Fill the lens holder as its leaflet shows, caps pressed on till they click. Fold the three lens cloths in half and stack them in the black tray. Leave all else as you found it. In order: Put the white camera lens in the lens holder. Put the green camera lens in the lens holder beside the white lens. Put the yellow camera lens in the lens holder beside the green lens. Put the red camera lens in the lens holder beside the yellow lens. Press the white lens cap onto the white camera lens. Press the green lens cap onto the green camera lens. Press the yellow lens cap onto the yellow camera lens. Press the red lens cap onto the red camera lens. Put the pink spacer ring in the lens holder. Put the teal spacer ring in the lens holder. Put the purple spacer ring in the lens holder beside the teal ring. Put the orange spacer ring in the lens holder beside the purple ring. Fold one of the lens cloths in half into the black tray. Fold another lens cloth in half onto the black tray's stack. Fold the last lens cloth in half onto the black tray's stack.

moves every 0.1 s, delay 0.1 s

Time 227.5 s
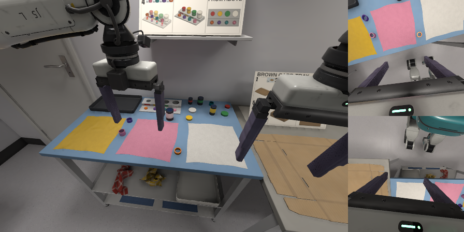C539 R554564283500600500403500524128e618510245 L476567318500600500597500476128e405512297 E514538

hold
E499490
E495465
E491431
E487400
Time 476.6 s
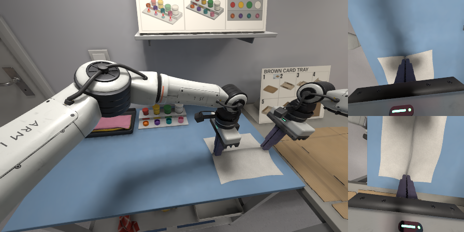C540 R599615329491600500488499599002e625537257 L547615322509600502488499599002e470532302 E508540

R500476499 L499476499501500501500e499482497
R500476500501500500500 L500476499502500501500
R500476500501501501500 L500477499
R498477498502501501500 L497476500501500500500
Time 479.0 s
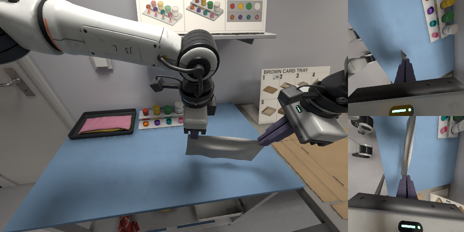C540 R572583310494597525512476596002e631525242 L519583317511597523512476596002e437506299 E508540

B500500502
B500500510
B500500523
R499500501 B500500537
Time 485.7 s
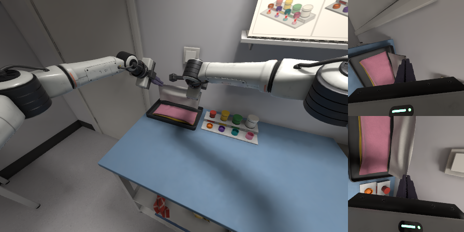C540 R534584394523564573525423559002e568527289 L485584415539564566526424559002e421537305 E508540

R504501508503500499500 L503500508
R501500505 L502500505502500499500
hold
R500500501
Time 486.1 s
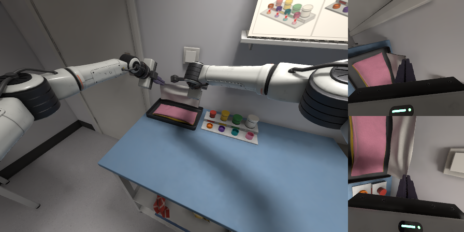C540 R535584397523561575524421557002e567529289 L486584418539561569525421556002e424540306 E508540

hold
hold
hold
hold
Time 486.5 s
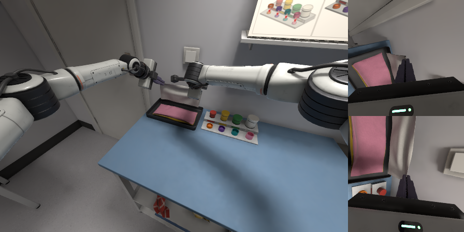C540 R535584397523561575524421557002e567529289 L486584418539561569525421556002e424539306 E508540

hold
hold
hold
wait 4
R501503502 L501504502
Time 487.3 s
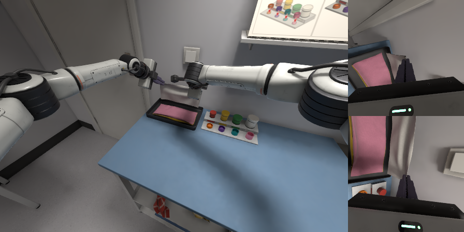C540 R535584397523561575524421557002e567529289 L486584418539561569525421556002e424539306 E508540

R502507504 L502508504
R502512505 L503512505
R502513505 L502513505
R501512502 L501512503
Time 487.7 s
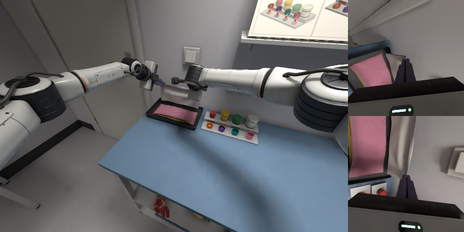C540 R536588399523562575524421557002e566531290 L487588420539561569525421556002e426541306 E508540

R500509499 L499509499
R498509495 L498508495499500500500
R497509493 L496509493
R496509491499500501500 L496510491499500501500
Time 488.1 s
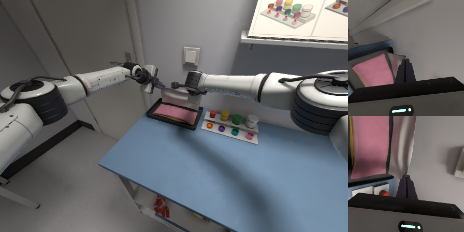C540 R535593397523561576524421557002e566533290 L486592418539562568525422557002e425544306 E508540

R496509489498500501500e503496499 L495510489498500501500e488495499
R495510488497500501500 L495509488497500501500
R495510488497500501500 L495510488497500501500
R495512488497500501500 L495511488497500501500
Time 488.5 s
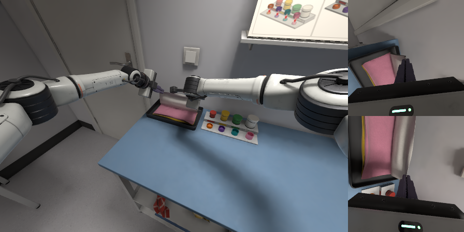C540 R533596393522564574525423559002e567532290 L485596414538564566526424559002e422542305 E508540

R495512488497500501500 L495512488
R495512488497501501500 L494512488498500501500
R495512488497501501500 L495512488497501501500
R494513488497500501500 L495512489497500501500
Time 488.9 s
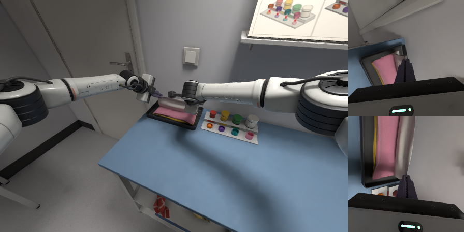C540 R531602387521568570527427562002e568533290 L482602408537567564527426562002e416542304 E508540

R495514489498500501500 L495514489497500501500
R496514489498500501500 L495514489497500501500
R496513489497500501500 L495513489497500501500
R496512490497500501500 L496513489498500501500
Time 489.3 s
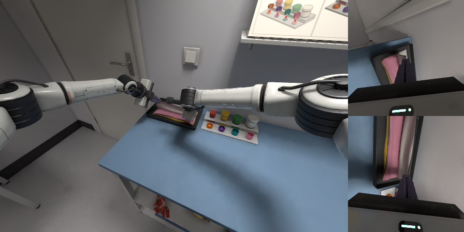C540 R529607383520570568528429565002e568535290 L480607404536570561528429565002e414543303 E508540

R495512489498500501500 L496513489498500502500
R496512490498500501500 L495511490498500501500
R497510490498500501500 L496509490498500501500
R496508491498500501500 L496509490497500501500
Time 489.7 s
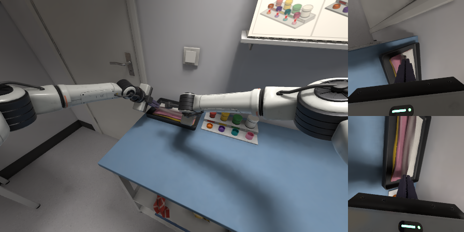C540 R527613378519573566529432567002e569536290 L478613399535573559529432567002e411544301 E508540

R496507491497500501500 L496508491497500501500
R496506491496500501500 L496506492496500502500
R497504492496500502500 L497504492496500502500
R497503494496500502500 L498502494496500502500
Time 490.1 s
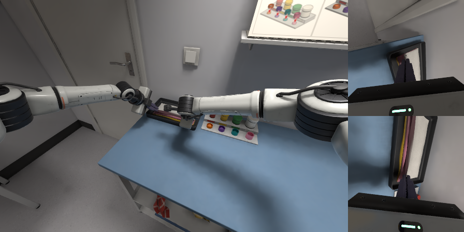C540 R525616374517576562530436570002e570537290 L477615395533577555531436570002e410543301 E508540

R498502495497500501500 L498502495497500501500
R499501497498500501500 L499501497498500501500
hold
hold
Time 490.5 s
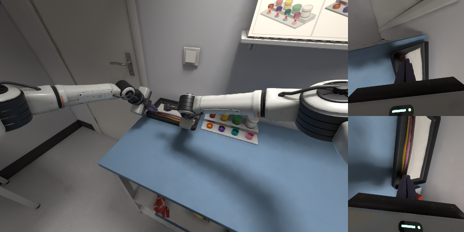C540 R524616373516579560531439572002e570537290 L476616394532579553532439573002e410543301 E508540

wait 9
R500500500500500500512 L500500500500500500512
hold
hold
hold
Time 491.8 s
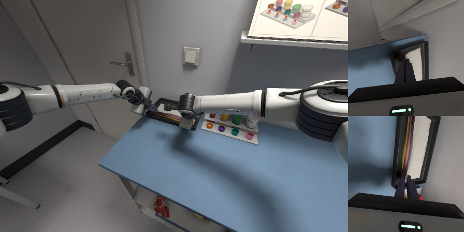C540 R525616373516579560531439572014e570537290 L476616394532579553532439573002e410543301 E508540

hold
hold
hold
R499498499 L499497499
R498495497 L498494497
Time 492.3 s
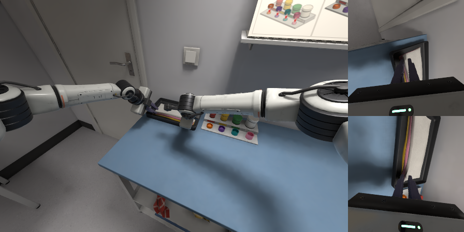C540 R525616373516579560531439572014e570537290 L476616394532579553532439573014e410543301 E508540

R498491496 L498492496
R498489495 L498491495
R498489494 L498489494
R498488494499500500507 L497487494499500500507
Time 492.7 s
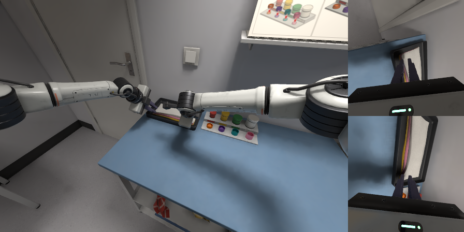C540 R524612371516579560532439572014e571535290 L475612392532579553532439573014e408541300 E508540

R497485494495500501500 L497485494495500502500
R497482493490500504514 L496482493491500504514
R497482493489500505500 L498481493489500505500
R497483494489500505500 L498484493489500505500
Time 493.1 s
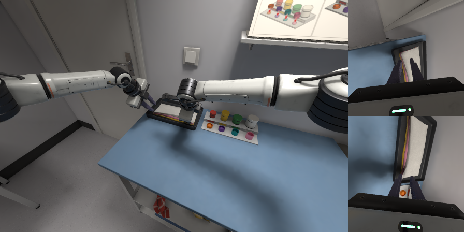C540 R523605368513584552534447578028e572531289 L473605389529584545534447578028e407537300 E508540

R498488495491500504500 L499488495491500503500
R498493497494500502500 L499492497494500502500
R499497498 L500496499
hold
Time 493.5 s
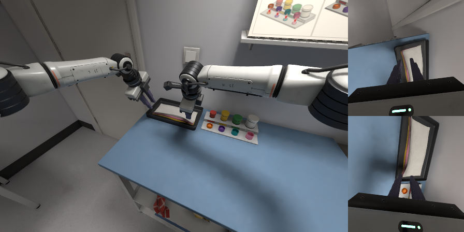C540 R521601366509590542536458583028e572529289 L473600387525590535536458583028e413534302 E508540

hold
hold
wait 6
R501498496499500501505 L498498496499500500505
R503496491499499501513 L496497491498500501514
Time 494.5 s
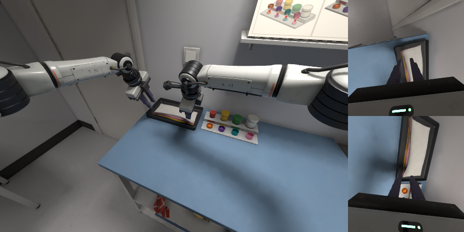C540 R521600366509590542536458583028e572529289 L473600387525590535536458583028e413534302 E508540

R505494483498499501500 L494494484497499501500e491491495
R507492475496498501526 L492491478496498501521e486487491
R509488467495498502500 L489488470496497502500
R510487462494497502519 L487487464495497503513
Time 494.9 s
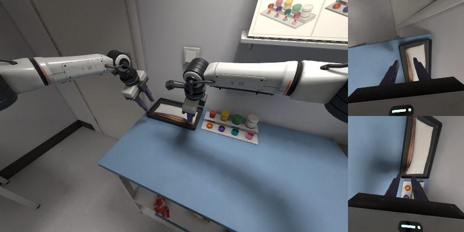C540 R524597357506592538535462586054e581525286 L470597379523592532535462586055e407529298 E508540

R511486459493497502500e527486487 L486486462493497502500
R511486459493497502513e526486486 L486486461493497502513
R511486459493497502500 L486486460493497502500
R511486460493497502512 L486486460493498502513
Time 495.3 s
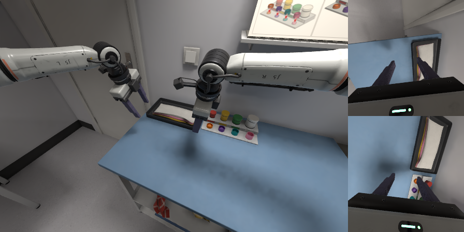C540 R528592341502595532532469590081e591521281 L465592364519595526532469590081e400525293 E508540

R511487461493497502500 L486486461493498502500
R510487462493498502509 L486487463493497502509
R509488466494498501500 L488488466494497502500
R508490471495498501506 L490489470495498502505
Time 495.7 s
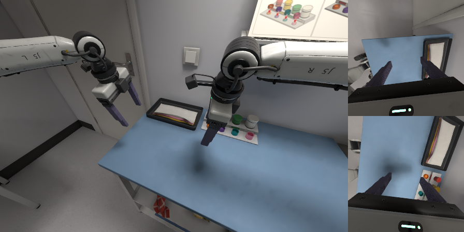C540 R533585323497597522529480594102e603518273 L457585346514598517529480594103e390522285 E508540

R507492477495498501500 L492491476495499501500e493494490
R505494483 L494494482496499501500
R503496489497499500500 L496496488497499501500
R502498493 L497498493
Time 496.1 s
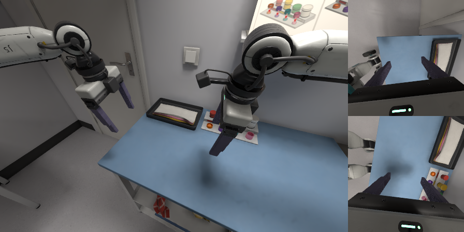C540 R535582314496598518527484595108e606517270 L455582337513598512527485595108e388520281 E508540

R501499497 L498499497
L500499499500500500503
R500500500
hold
